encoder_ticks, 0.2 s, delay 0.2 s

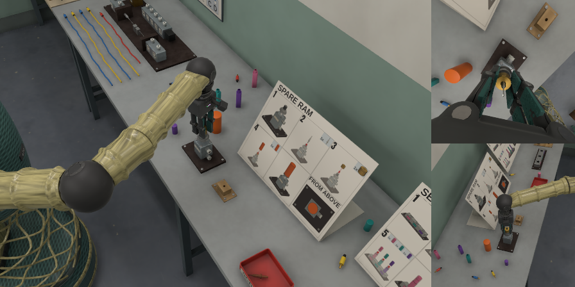R joints 116 27 73 86 113 88 -75, 808 -56 136, 0 0 -100, -76 -64 0, 25. Torso joints 407. Base. Camera 702 -1033 1130, 10 67 -74, 99 -15 0
3365,2359,2882,3028,3334,3045,1193,25,407,0,0,2048

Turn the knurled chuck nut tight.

3408,2345,2815,3027,3380,3004,1722,19,407,0,0,2048
